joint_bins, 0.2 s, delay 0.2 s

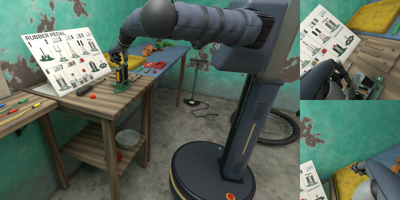R joints 27 52 0 139 35 -90 103, 511 -286 1089, 65 50 -57, 64 -76 7, 96, tips 15 -12 123, 21 106 124, 4 106 125, -13 107 122, -28 104 102. L joints 97 37 -103 102 72 -50 39, 572 74 917, -1 0 -100, -82 57 1, 7, tips 18 -31 106, 18 -61 108, 7 -45 63, -10 -43 56, -22 -41 51. Torso joints 632. Base. Camera 271 870 1190, 16 -86 -48, -98 -20 3

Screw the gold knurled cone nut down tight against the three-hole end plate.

128 128 128 128 128 128 128 255 128 128 128 128 128 128 128 128 128 128 128 128 128 128 128 126 108 131 124 118 74 203 18 127 128 128 128 128 128 128 128 130 128 130 131 128 128 131 128 128 128 128
